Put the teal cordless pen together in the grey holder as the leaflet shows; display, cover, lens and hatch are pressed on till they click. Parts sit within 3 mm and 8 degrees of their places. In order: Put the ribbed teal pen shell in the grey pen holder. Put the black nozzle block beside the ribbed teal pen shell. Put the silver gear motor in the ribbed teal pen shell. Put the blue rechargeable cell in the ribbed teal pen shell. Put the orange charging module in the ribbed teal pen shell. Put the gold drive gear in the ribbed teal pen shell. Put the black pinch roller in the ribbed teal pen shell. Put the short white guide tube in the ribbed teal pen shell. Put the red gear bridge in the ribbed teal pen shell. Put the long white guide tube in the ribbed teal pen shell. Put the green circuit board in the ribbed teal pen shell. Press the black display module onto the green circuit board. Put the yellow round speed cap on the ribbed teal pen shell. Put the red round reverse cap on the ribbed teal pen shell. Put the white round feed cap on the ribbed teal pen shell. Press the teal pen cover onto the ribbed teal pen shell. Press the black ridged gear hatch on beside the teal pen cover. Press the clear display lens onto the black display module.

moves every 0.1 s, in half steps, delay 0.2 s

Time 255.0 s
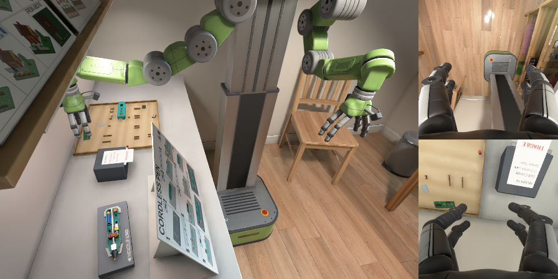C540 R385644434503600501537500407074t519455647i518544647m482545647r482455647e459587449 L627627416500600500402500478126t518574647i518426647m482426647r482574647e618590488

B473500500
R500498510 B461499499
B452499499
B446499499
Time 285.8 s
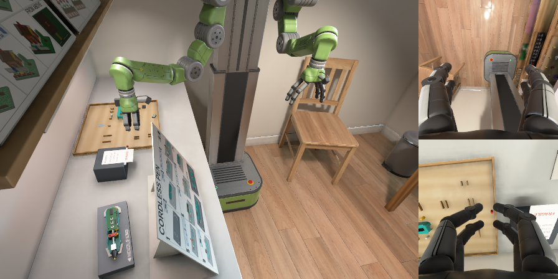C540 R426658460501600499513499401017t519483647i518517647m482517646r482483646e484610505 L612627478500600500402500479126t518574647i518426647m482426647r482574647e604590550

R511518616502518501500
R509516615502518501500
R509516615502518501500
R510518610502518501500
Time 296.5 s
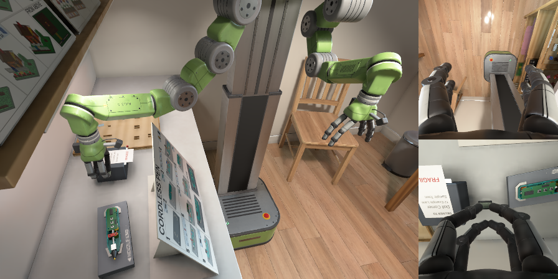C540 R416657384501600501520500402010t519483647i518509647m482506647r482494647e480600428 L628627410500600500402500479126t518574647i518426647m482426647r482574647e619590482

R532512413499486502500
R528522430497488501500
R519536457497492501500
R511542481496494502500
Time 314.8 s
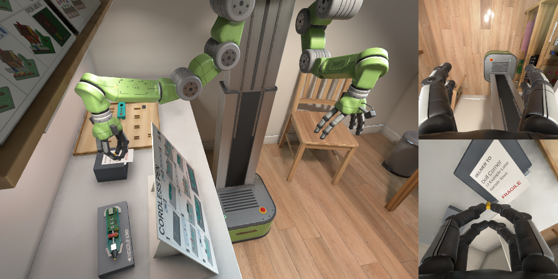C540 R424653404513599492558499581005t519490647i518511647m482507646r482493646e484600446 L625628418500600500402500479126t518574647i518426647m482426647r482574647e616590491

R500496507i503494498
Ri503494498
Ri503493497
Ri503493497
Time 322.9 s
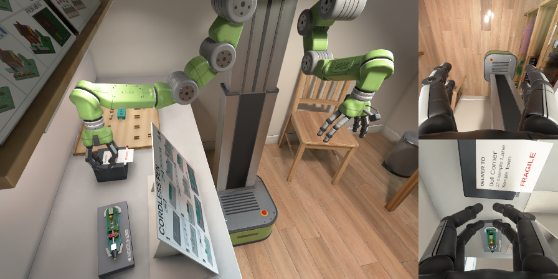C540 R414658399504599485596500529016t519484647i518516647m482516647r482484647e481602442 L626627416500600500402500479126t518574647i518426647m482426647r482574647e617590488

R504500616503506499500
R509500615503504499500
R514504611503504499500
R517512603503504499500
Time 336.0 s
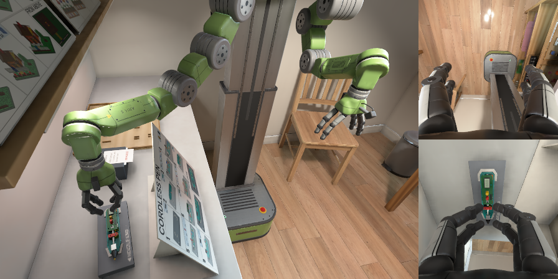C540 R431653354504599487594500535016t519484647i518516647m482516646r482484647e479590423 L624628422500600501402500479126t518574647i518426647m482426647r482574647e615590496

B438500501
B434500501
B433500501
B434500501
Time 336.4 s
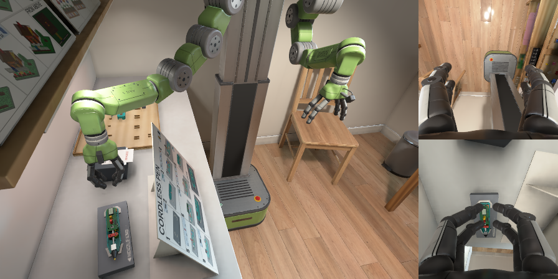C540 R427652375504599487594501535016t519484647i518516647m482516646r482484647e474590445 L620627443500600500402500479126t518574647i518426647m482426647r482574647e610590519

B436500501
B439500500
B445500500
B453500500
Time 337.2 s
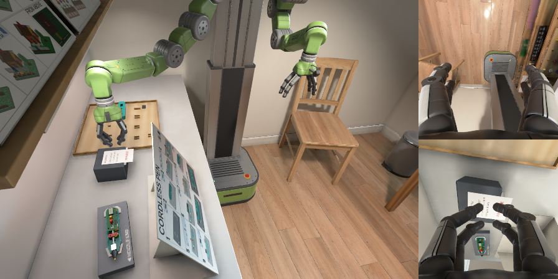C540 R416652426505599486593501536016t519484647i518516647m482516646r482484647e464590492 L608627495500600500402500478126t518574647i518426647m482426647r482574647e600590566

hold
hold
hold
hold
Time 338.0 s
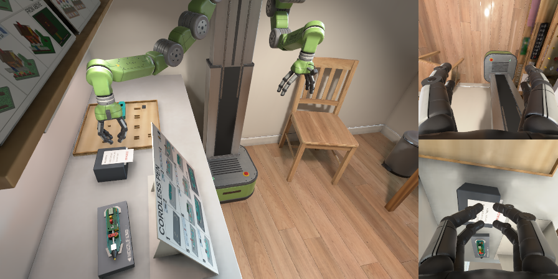C540 R415652429504599487593501535016t519484647i518516647m482516646r482484647e463590496 L608627498500600500402500478126t518574647i518426647m482426647r482574647e599590570

R461514585504536501500
R458518597504540501500
R456516603506542499500
R454518606506544499500
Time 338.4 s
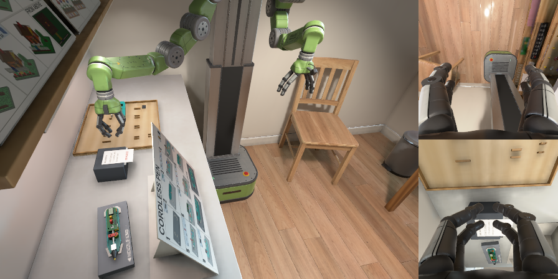C540 R408655443502599488599500516016t519484647i518516647m482516646r482484647e463595505 L608627498500600500402500478126t518574647i518426647m482426647r482574647e599590570

R452518605506544499500
R453518604506544499500
R453516604506544499500
R453518604507542497500
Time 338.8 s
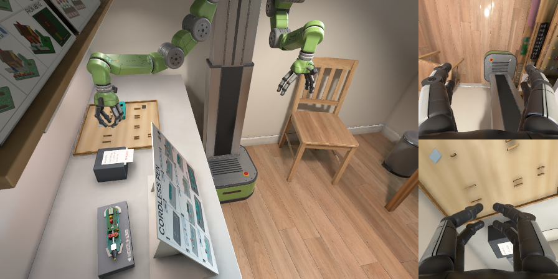C540 R398659465499600491599500484016t519484647i518516647m482516646r482484647e462600515 L608627498500600500402500478126t518574647i518426647m482426647r482574647e599590570

R451518602507542497500
R453518601506542499500
R456520596506540499500
R461520585504536498500
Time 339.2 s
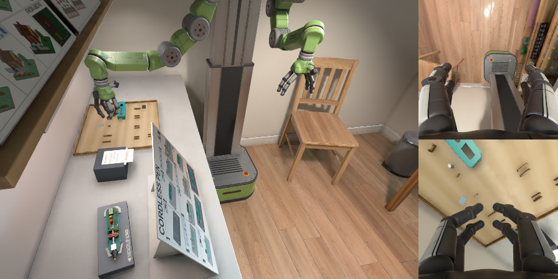C540 R388663487499600495589499454016t519484647i518516647m482516646r482484647e458600522 L608627498500600500402500478126t518574647i518426647m482426647r482574647e599590570

R468522575504532498500
R475526558503524499500
R482528541503516499500
R491528523502508501500
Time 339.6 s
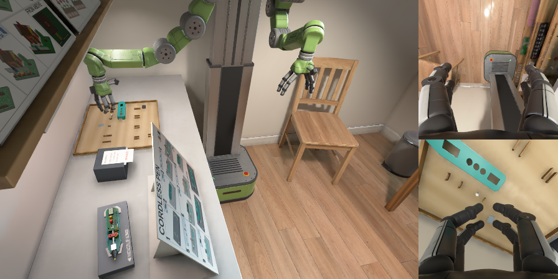C540 R380667504500600498575499433016t519484647i518516647m482516646r482484647e453599528 L608627498500600500402500478126t518574647i518426647m482426647r482574647e599590570

R500526507
R502516501
hold
R503498499500500500500
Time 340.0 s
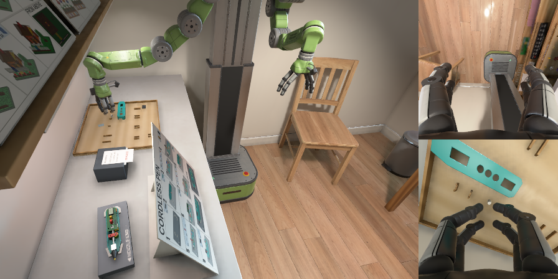C540 R376674511500600499567499426016t519484647i518516647m482516646r482484647e450598530 L608627498500600500402500478126t518574647i518426647m482426647r482574647e599590570

hold
R502498501
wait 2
R502508497500490500500
R503516492502480501500
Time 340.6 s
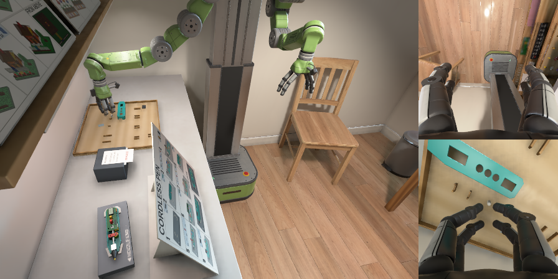C540 R376675511500600499567499426016t519484647i518516647m482516646r482484647e450598530 L608627498500600500402500478126t518574647i518426647m482426647r482574647e599590570

R503522495502480501500
R504522498500486500500
R503518499499492502500
R502512501
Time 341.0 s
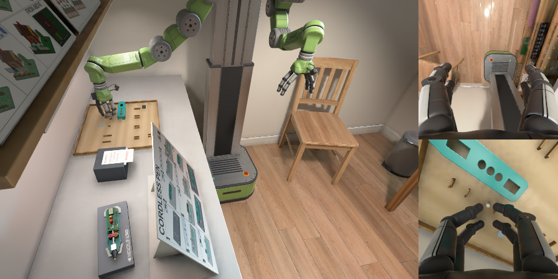C540 R377679510500600500576500435016t519484647i518516647m482516646r482484647e449597529 L608627498500600500402500478126t518574647i518426647m482426647r482574647e599590570

R502506501
hold
hold
Rt500503500i500497500m500498500r500503500
Rt500505500i500495500m500496500r500505500
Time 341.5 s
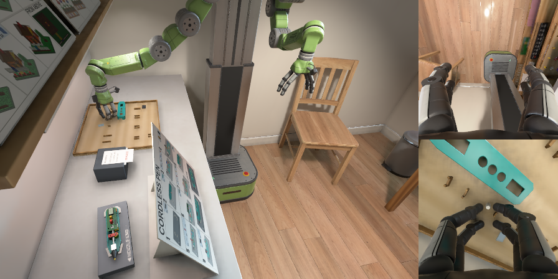C540 R377682509500600500577500436016t519484647i518516647m482516646r482484647e448597529 L608627498500600500402500478126t518574647i518426647m482426647r482574647e599590570

Rt500505500i500495500m500496500r500505500
Rt500505500i500495500m500495500r500505500
Rt500505500i500494500m500495500r500505500
Rt500500499i500499500m500495500r500505500
Rm500495500r500505500
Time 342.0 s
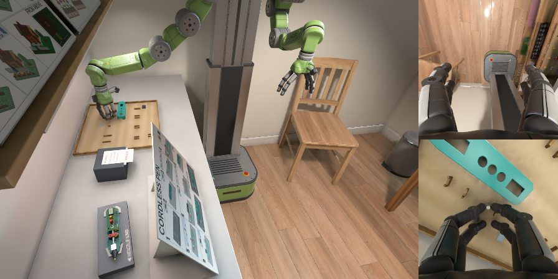C540 R377682509500600500577500436007t519489647i518512647m482512646r482489647e448597529 L608627498500600500402500478126t518574647i518426647m482426647r482574647e599590570

Rt500500499m500495500r500504500
Rt500506499i500493497m500497498r500504498
Ri500492497m500496497r500504497
hold
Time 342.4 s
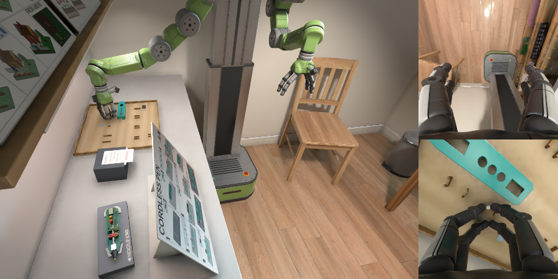C540 R377682509500600500577500436008t519489646i518512647m482508647r482493647e448597529 L608627498500600500402500478126t518574647i518426647m482426647r482574647e599590570

hold
R502486501m500497499
R502470501t500505498
R505452496500494500500
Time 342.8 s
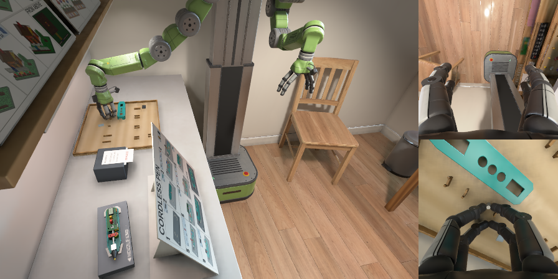C540 R377682509500600500577500436005t519490647i518511647m482507646r482494646e448597529 L608627498500600500402500478126t518574647i518426647m482426647r482574647e599590570

R510440485500486500500
R519434465500478500500
R531432444501472498500
R538434427501466498500
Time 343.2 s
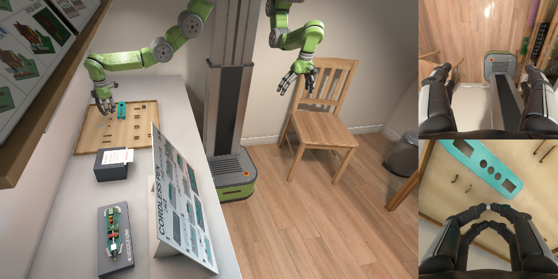C540 R377674509499600500579500439005t519490647i518511647m482507646r482494646e452599529 L608627498500600500402500478126t518574647i518426647m482426647r482574647e599590570

R542438417501464498500
R543446416501466498500
R541452419498468499500
R537458428498470499500
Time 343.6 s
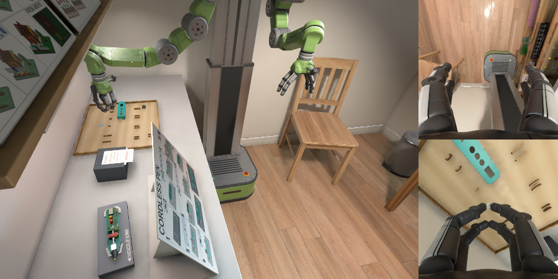C540 R384659494499600500592501460005t519490647i518511647m482507646r482494646e456599524 L608627498500600500402500478126t518574647i518426647m482426647r482574647e599590570

R533468438499476497500
R525488457501484498500
R516508472500492500500
R510512490498496499500
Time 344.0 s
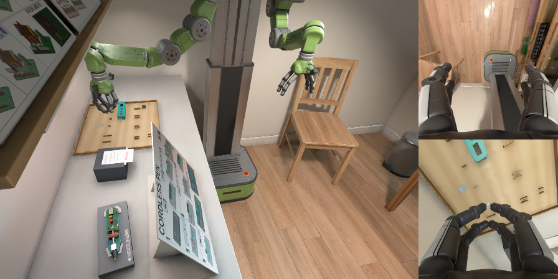C540 R392651478500600500598501480005t519490647i518511647m482507646r482494646e459597517 L608627498500600500402500478126t518574647i518426647m482426647r482574647e599590570

hold
R501498503
hold
B501500500
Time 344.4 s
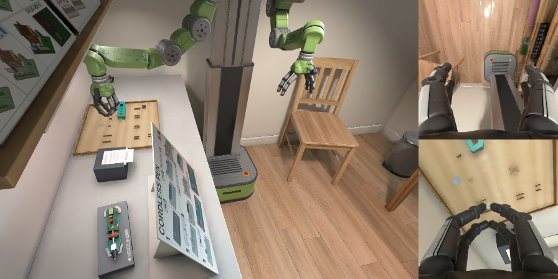C540 R394652474500600500599500484005t519490647i518511647m482507646r482494646e459597515 L608627498500600500402500478126t518574647i518426647m482426647r482574647e599590570

B504500500
B510500500
B518500500
B527500500
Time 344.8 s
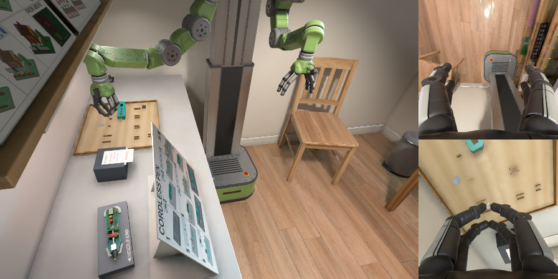C540 R394652474500600500599500484005t519490647i518511647m482507646r482494646e459597515 L608627498500600500402500478126t518574647i518426647m482426647r482574647e599590570

B534500499
B540500499
B545501500
B550501500
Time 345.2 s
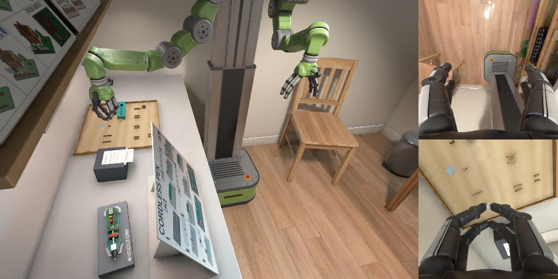C540 R396652467500600499599500484005t519490647i518511647m482507646r482494646e462597505 L610627490500600499402500478126t518574647i518426647m482426647r482574647e601590559

B554501499
B558500499
B560500500
B561500500
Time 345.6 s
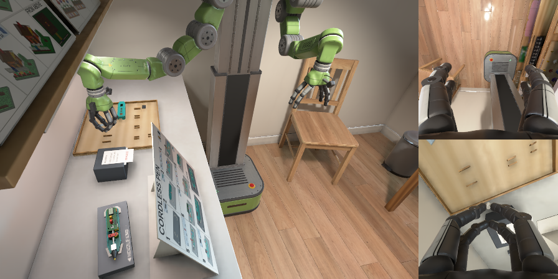C540 R401652444500600500599500484005t519490647i518511647m482507646r482494646e466597485 L615627467500600500402500478126t518574647i518426647m482426647r482574647e606590539

B561501499
B560501499
B558500499
B555500500
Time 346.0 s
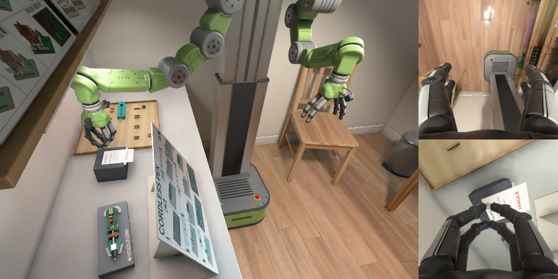C540 R407652419500600500599500484005t519490647i518511647m482507646r482494646e472597460 L620627442500600500402500479126t518574647i518426647m482426647r482574647e612590514

B551500500
B546501499
B541500499
B535500500
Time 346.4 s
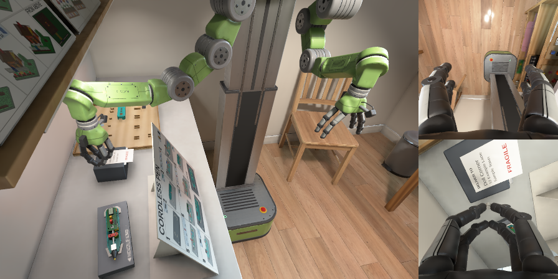C540 R412652396500600500599500484005t519490647i518511647m482507646r482494646e477597437 L626627418500600500402500479126t518574647i518426647m482426647r482574647e617590491

B528500500
B521501500
B513500500
hold
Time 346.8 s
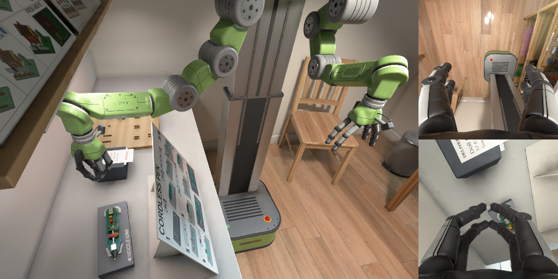C540 R415652381500600500599500483005t519490647i518511647m482507646r482494646e480597422 L629627403500600500402500479126t518574647i518426647m482426647r482574647e620590476

hold
hold
R512504482500490500500 B500500500
R528510456500478500500
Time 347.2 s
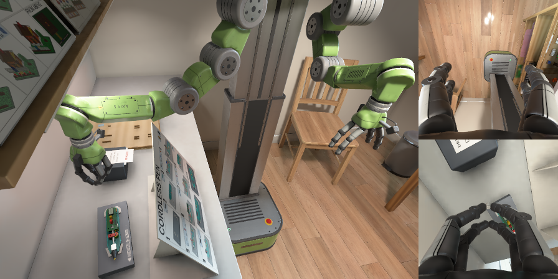C540 R416652378500600500599500483005t519490647i518511647m482507646r482494646e481597419 L630627400500600500402500479126t518574647i518426647m482426647r482574647e621590473

R539516435499470502500
R543520423499466502500
R544522417500464500500
R545524419500462500500
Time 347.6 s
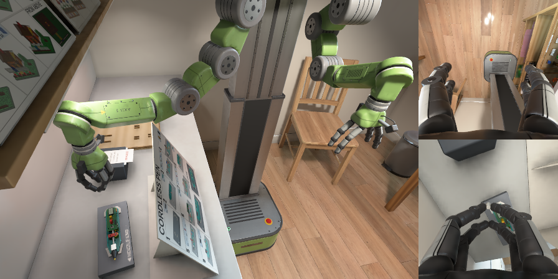C540 R420655370500600500600500497005t519490647i518511647m482507646r482494646e483597416 L630627401500600500402500479126t518574647i518426647m482426647r482574647e621590473

R541524429497464501500
R534524439497470501500
R528528451497478501500
R522530464497484501500
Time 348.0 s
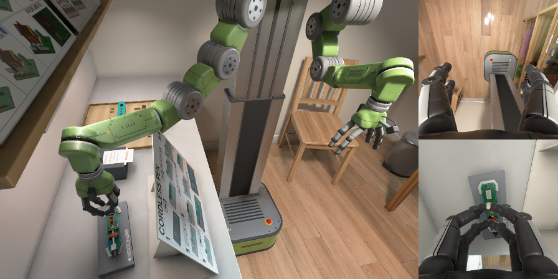C540 R429660353500600500597500523005t519490647i518511647m482507646r482494646e485594407 L630627400500600500402500479126t518574647i518426647m482426647r482574647e621590473

R512532482
R504526498499498502500
R502516504
hold
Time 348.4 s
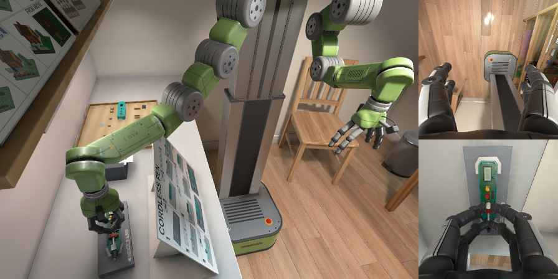C540 R434666345500600500594500535005t519490647i518511647m482507646r482494646e485592402 L630627400500600500402500479126t518574647i518426647m482426647r482574647e621590473

hold
hold
hold
hold
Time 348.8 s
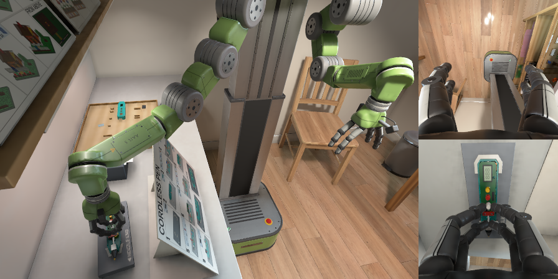C540 R434669345500600500594500535005t519490647i518511647m482507646r482494646e485593402 L630627401500600500402500479126t518574647i518426647m482426647r482574647e621590473

hold
R501500498
R502504497
R502506497
R500506500
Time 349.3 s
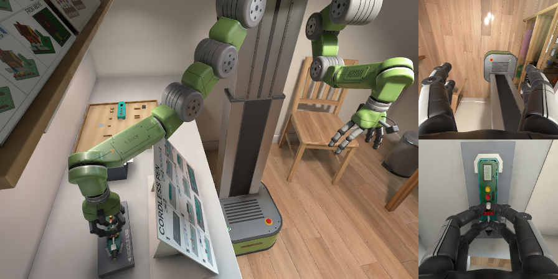C540 R434670344500600500594500535005t519490647i518511647m482507646r482494646e485592401 L630627400500600500402500479126t518574647i518426647m482426647r482574647e621590473

R501508503
R502510504
hold
hold
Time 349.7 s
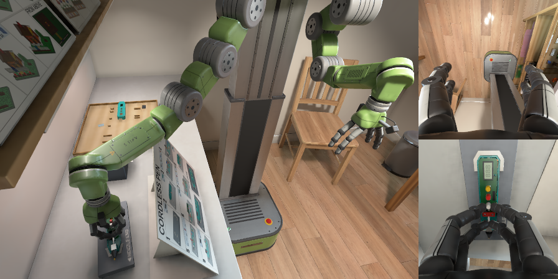C540 R434672344500600500594500535005t519490647i518511647m482507646r482494646e484592400 L630627400500600500402500479126t518574647i518426647m482426647r482574647e621590473

hold
hold
Rt500503499i500497499m500498499r500502499
Rt500499500i500499500m500499500r500501500
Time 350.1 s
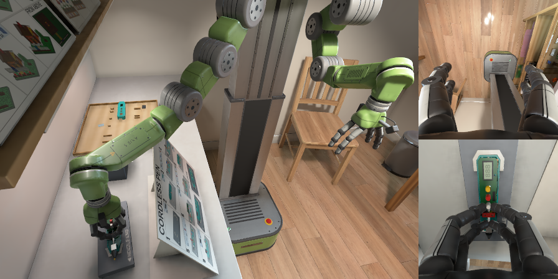C540 R434672344500600500594500535005t519490647i518511647m482507646r482494646e484592400 L630627400500600500402500479126t518574647i518426647m482426647r482574647e621590473

Ri500501500m500501500r500499500
Rt500498500i500502500m500502500r500498500
Rt500498500i500503500m500503500r500497500
Rt500497500i500503500m500503500r500497500
Rm500504500r500495500
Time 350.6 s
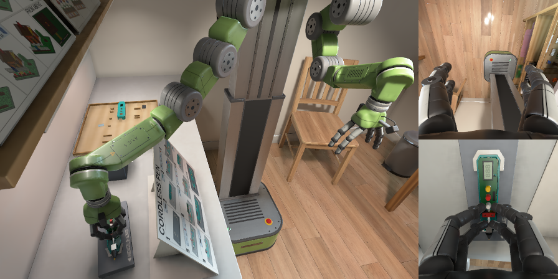C540 R434672344500600499594501535009t519488647i518513647m482508646r482492646e484592400 L630627400500600500402500479126t518574647i518426647m482426647r482574647e621590473

Rt500498499i500500499
Rt500500499m500503500r500496500
hold
R501496503m500501501
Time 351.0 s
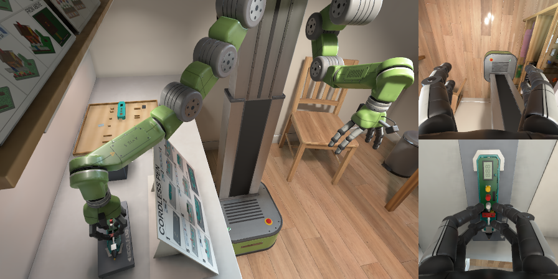C540 R434672344500600499594500535014t519486647i518515647m482512646r482488646e484592400 L630627400500600500402500479126t518574647i518426647m482426647r482574647e621590473

R501492503
R502486501
R503480502
R502480504
hold
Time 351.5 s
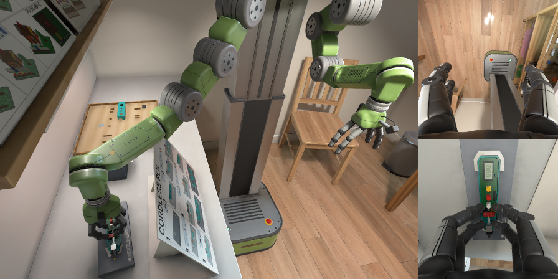C540 R434671344500600499594501535013t519486647i518514646m482514647r482486646e484592401 L630627400500600500402500479126t518574647i518426647m482426647r482574647e621590473

hold
hold
hold
R502472501500504500500t500494500i500506500m500506499r500494500
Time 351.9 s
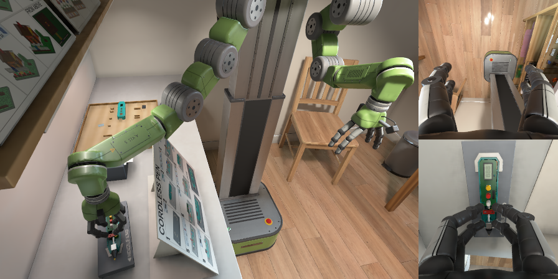C540 R434669344499600499594501535013t519486647i518514646m482514647r482486646e485592401 L630627400500600500402500479126t518574647i518426647m482426647r482574647e621590473

R502446504500512500500t500491500i500509500m500510499r500490500
R498434518500534500500m500509500
R494438534500554500500
R487452551501564498500
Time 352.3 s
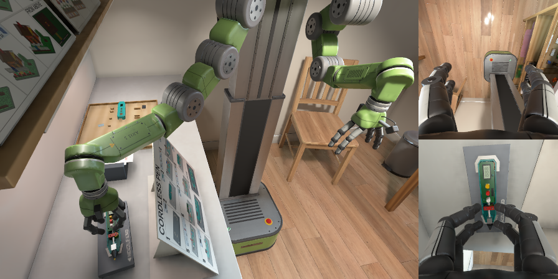C540 R434662344499600499596501529025t519479647i518520646m482520646r482480646e485592402 L630627400500600500402500479126t518574647i518426647m482426647r482574647e621590473

R482468565501566498500t500499500
R481482571501566498500
R481490574501566498500
R480494576501566498500
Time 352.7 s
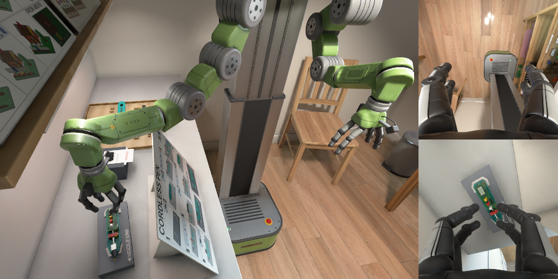C540 R431653355499600499599501484031t519477647i518523646m482523647r482476646e486595408 L630627401500600500402500479126t518574647i518426647m482426647r482574647e621590473

R482496577501566498500
R483496575501566498500
R483498575501564498500
R482500573502562501500
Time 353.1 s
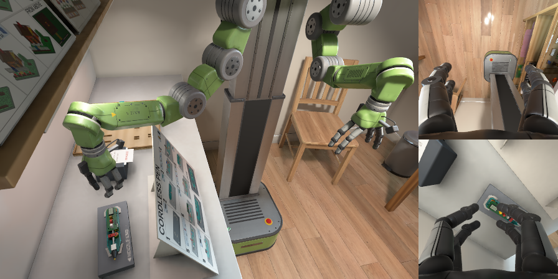C540 R427652369500600499583500444031t519476647i518523646m482523647r482476646e487600417 L630627400500600500402500479126t518574647i518426647m482426647r482574647e621590473

R482500570502560501500
R485498562500554500500
R488498550501544498500
R493498529501524498500
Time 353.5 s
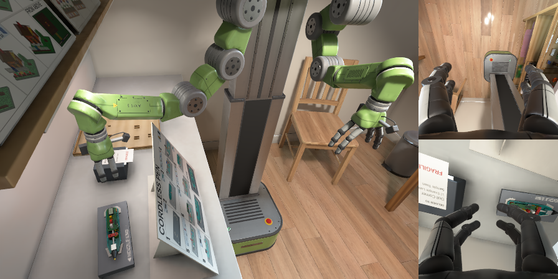C540 R423652384499600500549500413031t519476647i518523646m482523647r482476646e488603424 L630627401500600500402500479126t518574647i518426647m482426647r482574647e621590473

R498498511500508500500
hold
hold
hold
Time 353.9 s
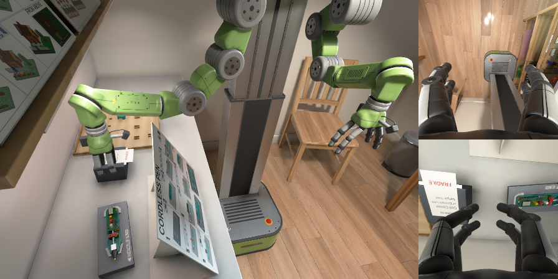C540 R421652390500600499530499405031t519476647i518523646m482523647r482476646e488603426 L630627401500600500402500479126t518574647i518426647m482426647r482574647e621590473

hold
B498500500
B492500500
B482500500
B472500500
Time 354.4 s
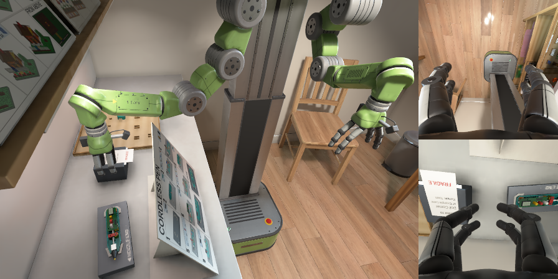C540 R421652390500600500530500405031t519476647i518523646m482523647r482476646e488603427 L630627400500600500402500479126t518574647i518426647m482426647r482574647e621590473

B463500501
B455499501
B447499501
B442500501
